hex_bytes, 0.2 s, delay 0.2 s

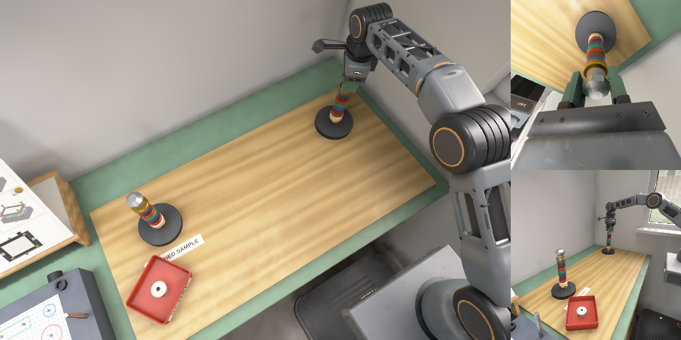R 242 694 584, 0 100 0, 12 0 99, 39. Base. Camera 1717, -1 91 42, 100 1 0

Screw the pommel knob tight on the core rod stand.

8008008008017FEC2BA6B800800800
